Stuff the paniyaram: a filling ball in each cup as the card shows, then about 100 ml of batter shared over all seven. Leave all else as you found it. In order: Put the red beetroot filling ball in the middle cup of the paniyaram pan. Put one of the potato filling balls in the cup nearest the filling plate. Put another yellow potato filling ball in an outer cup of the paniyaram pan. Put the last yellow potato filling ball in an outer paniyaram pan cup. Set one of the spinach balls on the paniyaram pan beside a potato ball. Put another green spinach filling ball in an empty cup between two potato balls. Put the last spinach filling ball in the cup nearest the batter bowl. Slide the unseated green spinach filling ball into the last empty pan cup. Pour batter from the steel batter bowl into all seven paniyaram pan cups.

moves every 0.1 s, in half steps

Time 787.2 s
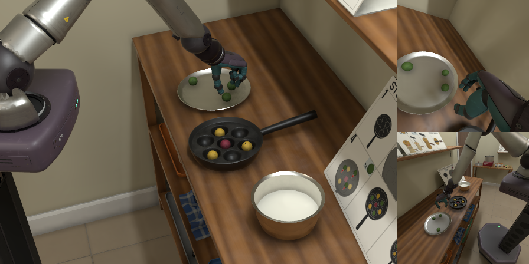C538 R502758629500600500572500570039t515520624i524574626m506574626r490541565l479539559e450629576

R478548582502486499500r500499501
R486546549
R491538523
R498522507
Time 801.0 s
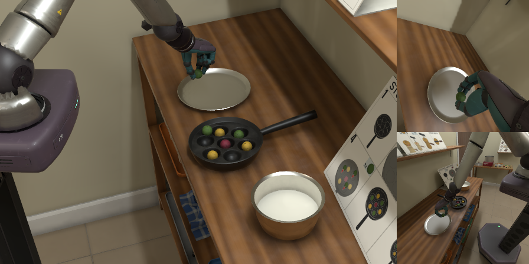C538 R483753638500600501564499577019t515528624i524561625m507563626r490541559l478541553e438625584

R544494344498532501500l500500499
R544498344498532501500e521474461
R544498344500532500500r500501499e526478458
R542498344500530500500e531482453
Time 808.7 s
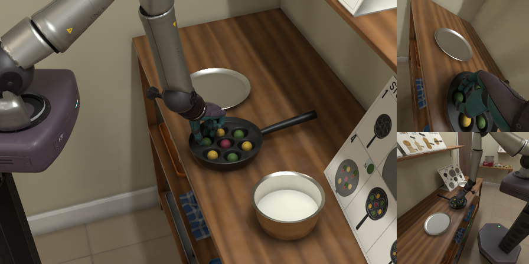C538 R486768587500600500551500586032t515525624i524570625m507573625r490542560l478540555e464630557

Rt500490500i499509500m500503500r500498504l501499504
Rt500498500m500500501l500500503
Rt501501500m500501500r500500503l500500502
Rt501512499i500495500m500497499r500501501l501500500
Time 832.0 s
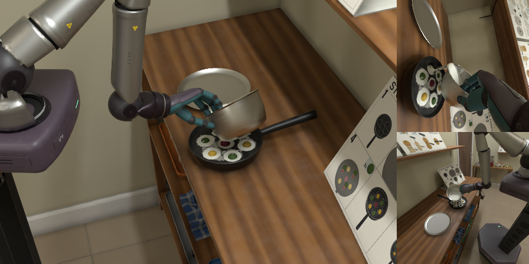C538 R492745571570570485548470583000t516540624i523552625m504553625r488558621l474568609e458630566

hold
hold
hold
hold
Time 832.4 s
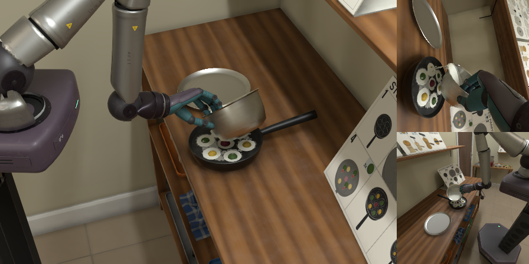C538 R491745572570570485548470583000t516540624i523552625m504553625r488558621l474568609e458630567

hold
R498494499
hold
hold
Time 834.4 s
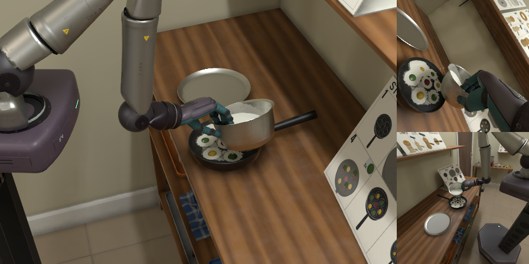C538 R496744561556583501562457566000t516540624i522553625m504553624r488557621l474568609e465626548

R525490436521520509500
R525490436523520510500
R525492436523520510500
R526492433523518510500
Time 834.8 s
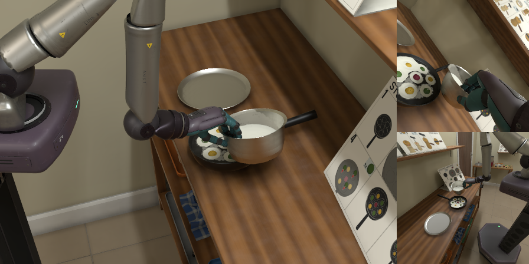C538 R500744550550586506572455553000t516540624i522553625m504553624r488557621l473568609e467625538

R527494429520520507500
R528498425518524506500
R529502420515526502500
R532506417513528501500
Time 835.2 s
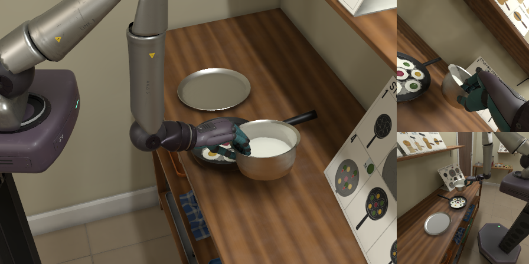C538 R505744538546588509580454538000t516540624i522553625m504553624r488557621l473567609e468624528

R532508415510530499500
R530512418510530499500
R528520425510530499500
R524528434510528499500
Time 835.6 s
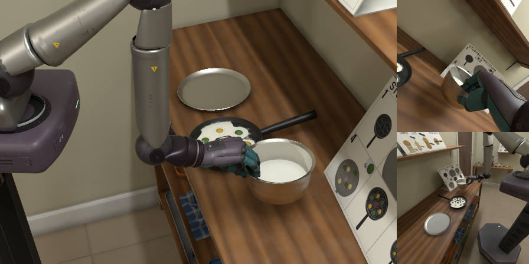C538 R511747525547588507586453521000t516540624i522553625m504553624r488557621l473567609e469627521

R519540447508520498500
R514550459506512498500
R508554473503506497500
R504552484
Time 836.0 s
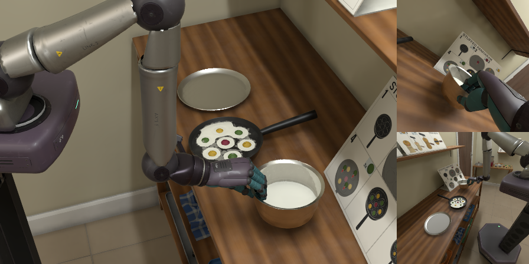C538 R514755517546588506588453511000t516540624i522553625m504553624r488557621l473567609e473636516

R500540492t501531484i497480490l500497499
R499530496
R498518499
R496512501i498481491r500498499
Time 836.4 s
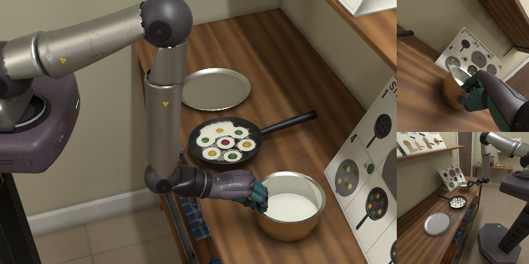C538 R514762516547588506588453511000t516540624i521553625m504553624r488556620l473566608e475643514

hold
hold
Ri498480490
R498498499
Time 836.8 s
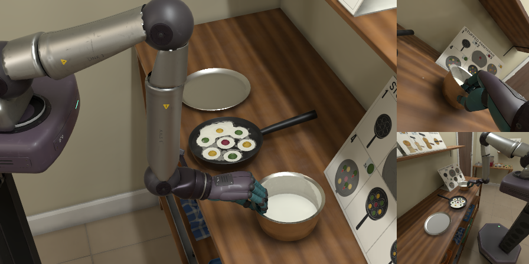C538 R514763516547588506587453510000t516541624i521554625m504553624r488556620l473566608e476644514

hold
Ri501482491
R499500498498500501500t501518493i501490496m500496498r500499500l500499500
R499498498t501502500i501499500m500499500r500500501l501500500
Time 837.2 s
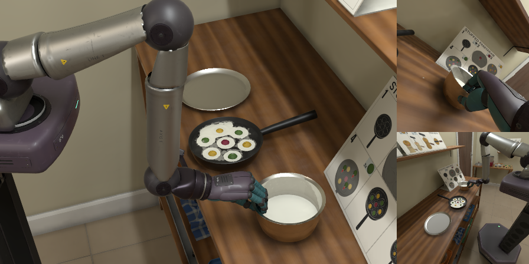C538 R514763516547588505587453511000t514541623i517554625m504553625r488556620l473565608e476644515

R498492501t501498500i501502500m500502500r500502500l500502500
R498482501t501496500i500503500m500504500r500504500l500504500
R498466501t500491500i500509500m500509500r500509500l499509500
R498448499t500477500i501522500m500516500r500519501l499520501
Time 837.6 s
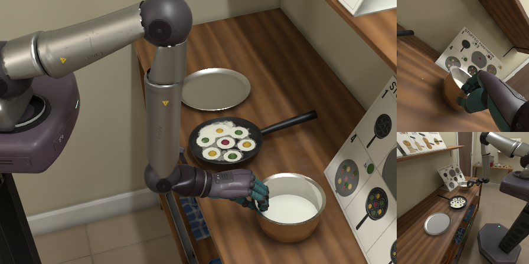C538 R514760516547588505588453511007t515536624i518558625m504558625r488561621l473570608e475641515

R496428499t500470500i502528500m500527500r500524501l499523499
R491408498t500477500i502521500r500516501l500515499e460408514
R477398498t500489500i502510500m500515500r500511500l501503500
R452404498t500497500l500498501
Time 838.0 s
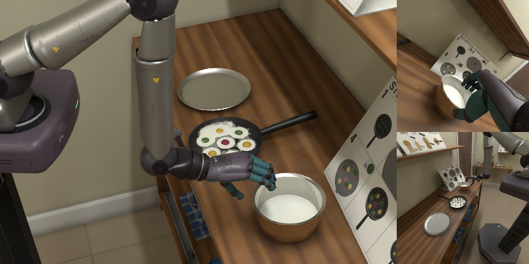C538 R513747516547588505587453511061t515509624i520585626m504584625r488583622l473591608e469628517

R431424497
R423448497
R427470496
R441484497
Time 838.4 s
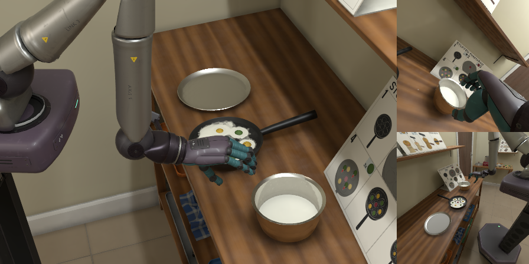C538 R502736516547588505587453511062t515508624i521585626m504586625r488586622l472588609e463618517

R460490498
R477494500
hold
hold
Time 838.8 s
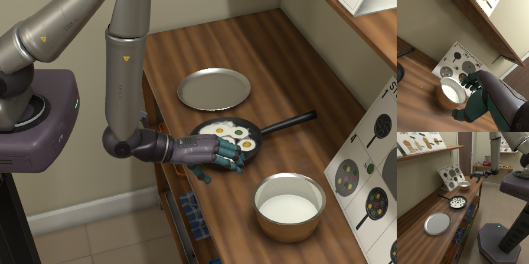C538 R497735516547588505587453511062t515508624i521585626m504586625r488586622l472588609e462617516

hold
hold
hold
hold
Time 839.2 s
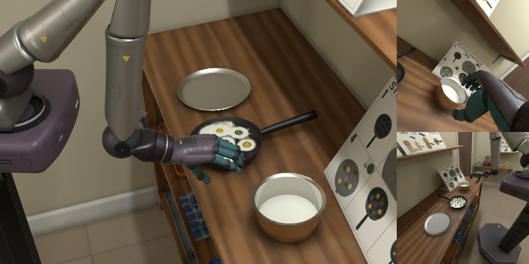C538 R497735516547588505587453511062t515508624i521585626m504586625r488586622l472588609e462617516

hold
hold
hold
hold
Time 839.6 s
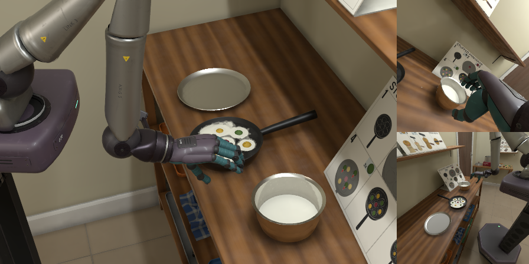C538 R497735516547588505588453511062t515508624i521585626m504586625r488586622l472588609e462617516

hold
hold
hold
hold
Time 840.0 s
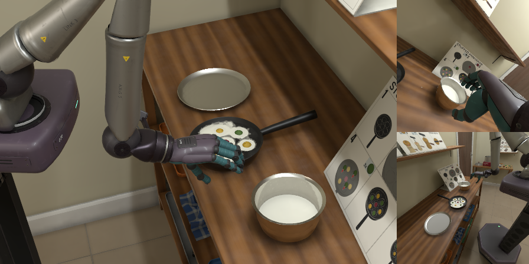C538 R497735516547588505587453511062t515508624i521585626m504586625r488586622l472588609e462617516

hold
hold
hold
hold
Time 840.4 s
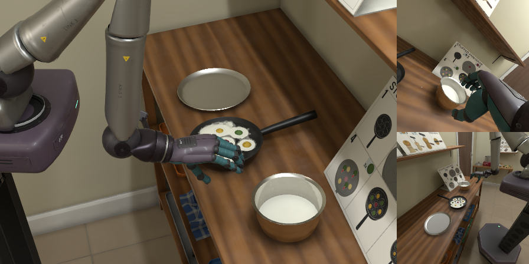C538 R497735516547588505587453511062t515508624i521585626m504586625r488586622l472588609e462617516

done
